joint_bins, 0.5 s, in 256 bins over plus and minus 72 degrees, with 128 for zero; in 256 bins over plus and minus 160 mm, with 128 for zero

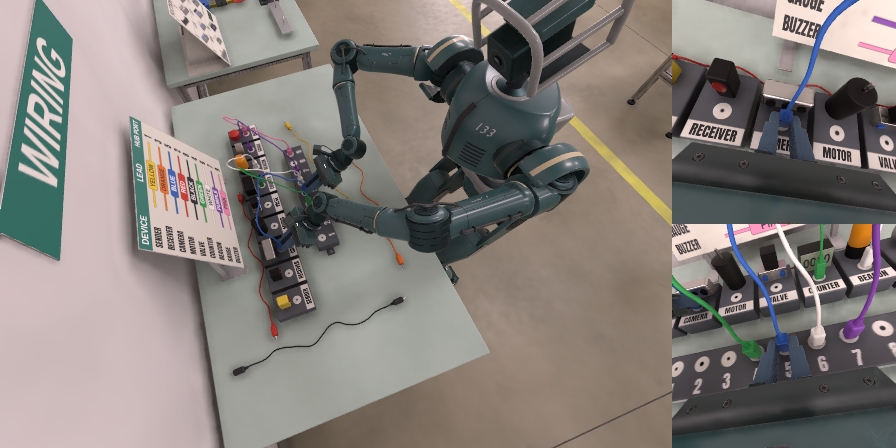R joints 85 41 -109 116 -159 70 97, 537 -149 856, 79 -1 -61, 0 -100 1, 15. L joints 97 4 -125 69 -125 48 91, 669 21 854, 72 0 -69, -1 -100 0, 15. Torso joints 333. Base. Camera 618 472 1740, -12 -46 -88, -94 34 -5

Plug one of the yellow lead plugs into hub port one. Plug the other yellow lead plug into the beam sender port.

128 128 128 129 128 129 128 69 128 128 128 129 127 128 129 69 129 128 128 128
